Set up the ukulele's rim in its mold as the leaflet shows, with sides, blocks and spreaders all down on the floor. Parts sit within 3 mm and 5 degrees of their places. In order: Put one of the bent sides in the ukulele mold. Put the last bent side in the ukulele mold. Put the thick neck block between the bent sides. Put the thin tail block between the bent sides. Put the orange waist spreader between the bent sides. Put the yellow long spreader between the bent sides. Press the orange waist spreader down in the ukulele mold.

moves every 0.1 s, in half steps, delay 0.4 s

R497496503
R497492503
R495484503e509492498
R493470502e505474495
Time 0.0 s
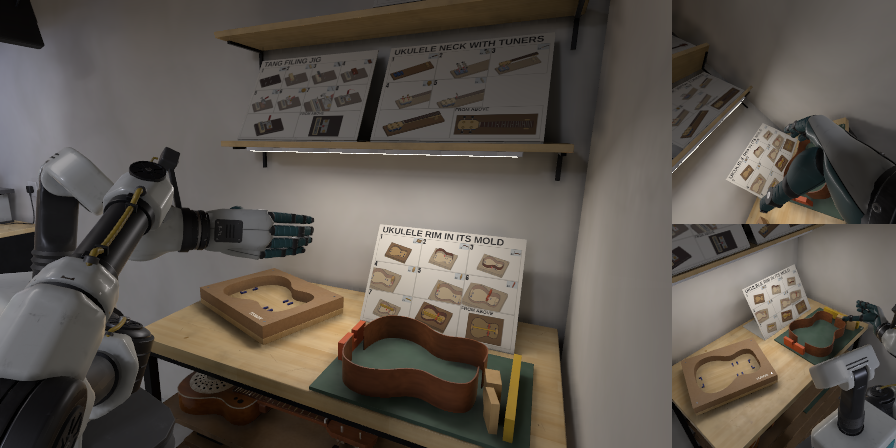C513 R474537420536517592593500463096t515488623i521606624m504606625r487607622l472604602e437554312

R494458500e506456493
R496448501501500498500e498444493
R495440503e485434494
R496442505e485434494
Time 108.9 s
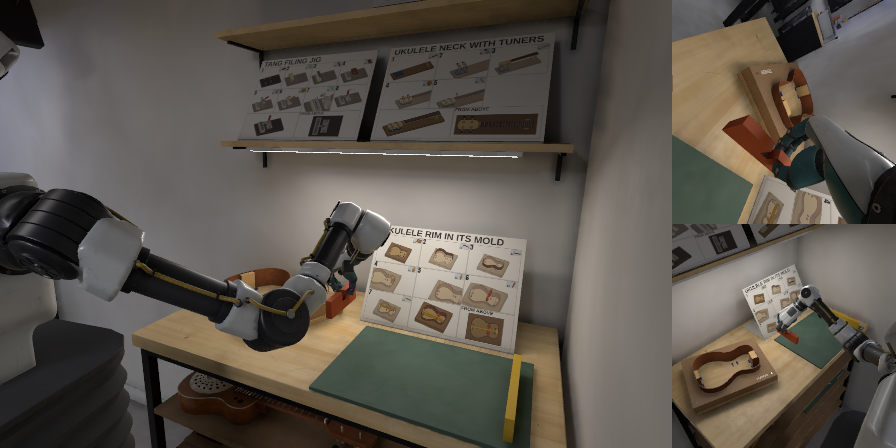C513 R503597495521591536414500551012t515532624i524559626m506559625r490541557l478541552e471578409

R411498584500518500500
R414498580500516500500
R419496576501516498500
R433496563501512498500
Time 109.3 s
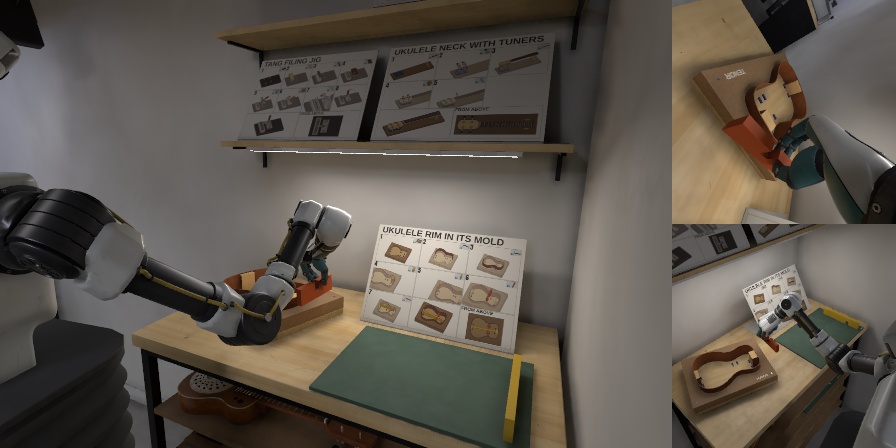C513 R486598513526591533421500561012t515532624i524559626m506559625r490543556l478542551e455584424

R451496545501508498500
R470496525502506501500
R485498508
hold
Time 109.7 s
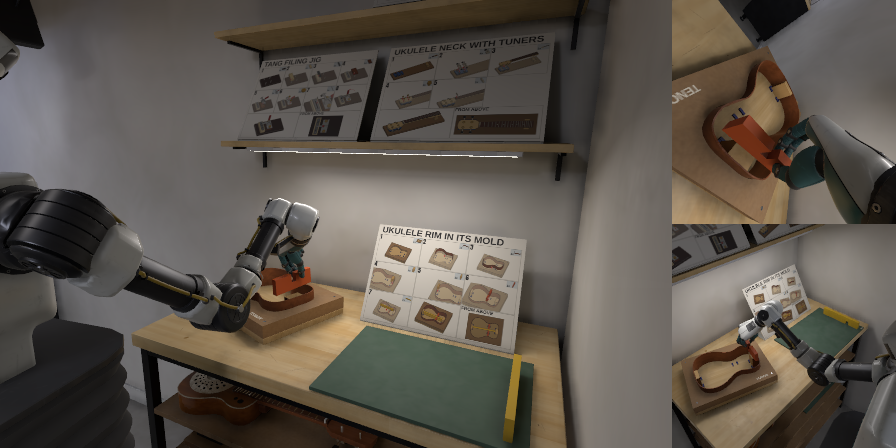C513 R470598529530591530429500570012t515532624i524559626m506559625r489543556l478542551e438584438

hold
R496496499
hold
hold
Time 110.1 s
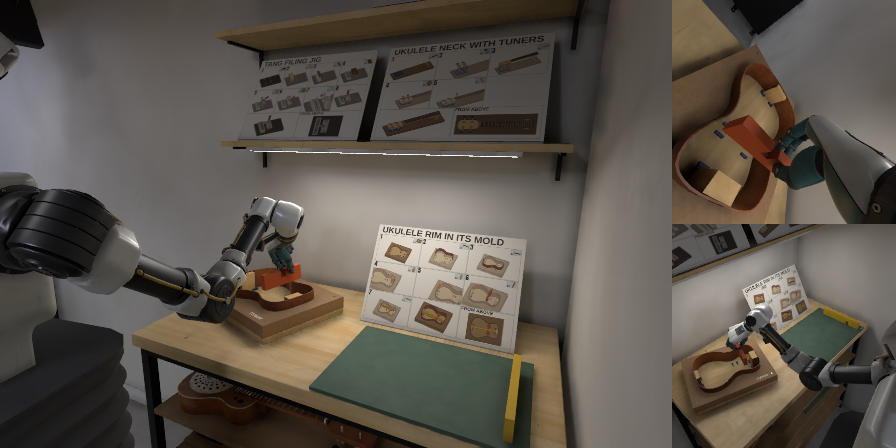C513 R463598536531591529432500573012t515532624i524559626m506559625r489543556l478542551e431582442

hold
R498506501492502498500
R495516505486502496500
R492530508483502493500
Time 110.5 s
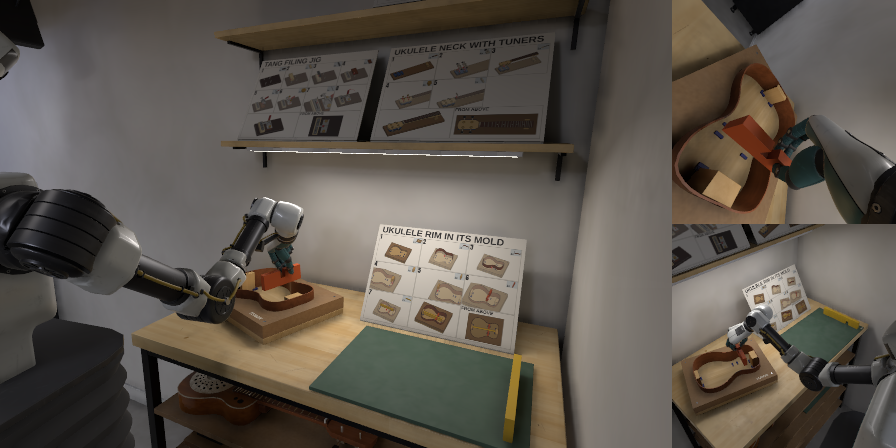C513 R463598536531591529432500573012t515532624i524559626m506559625r489543556l478542551e431582442

R490542506482502491500
R490552506482500489500
R491554504485500488500
R493546504489500489500
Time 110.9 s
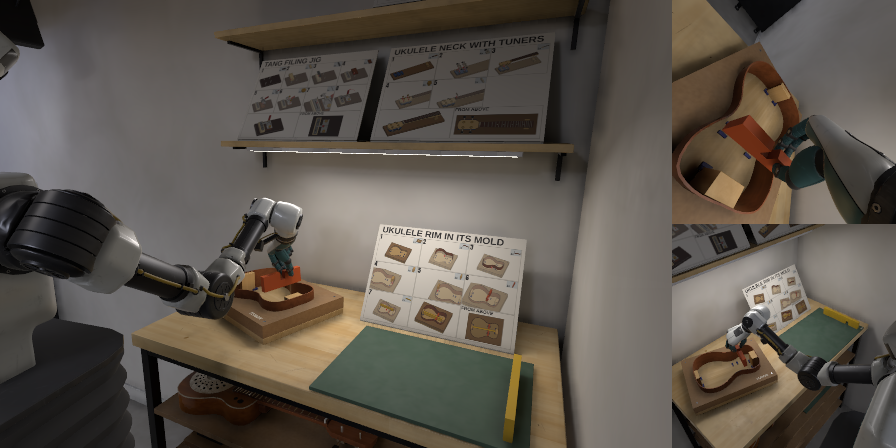C513 R463601537532592523433505574012t515532624i524559626m506559625r489543556l478542551e430581444

R493534502492500490500t502510498i498494498
R496514501
R494504498499500498500
hold
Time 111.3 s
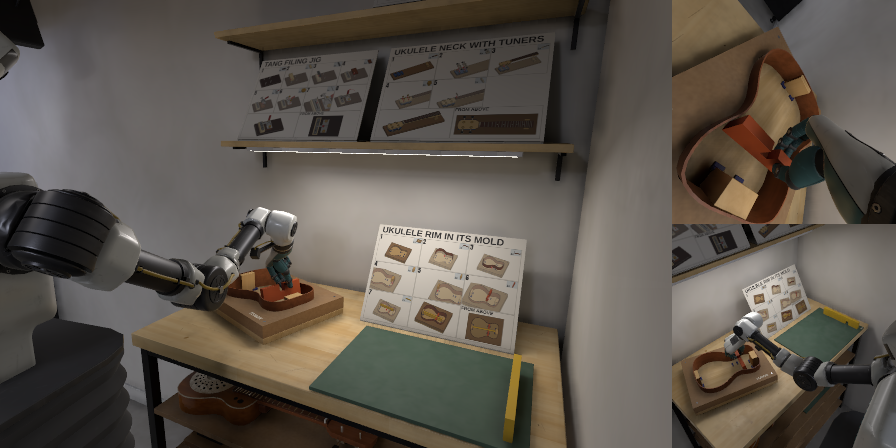C513 R462612538539591512434519573012t515532624i524559626m506559625r489543556l478542551e426578447

hold
hold
R489498509489500493500
R480500521481498487500
R472500528481498487500
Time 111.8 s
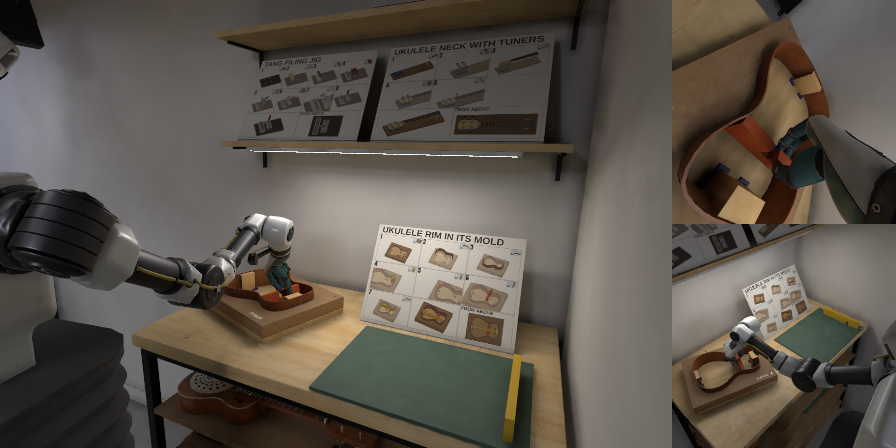C513 R461616538542590510434523572012t516532625i523559626m506559625r489543556l478542551e424577448

R473500522488498491500
R485502510495500495500
R493506502
R497506497
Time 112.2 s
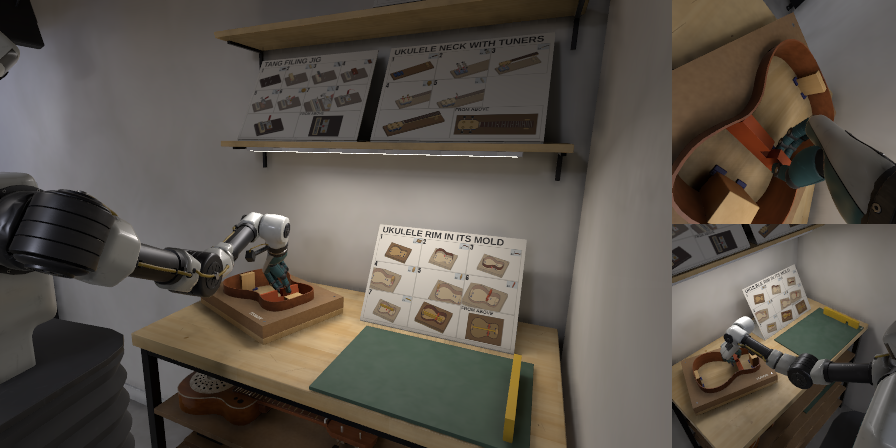C513 R460616540547588503435532569012t516532625i523559626m506559625r489543556l478542551e423572452

R496502499
R494500500502500501500
R493498502505500504500
R499496498513500512500
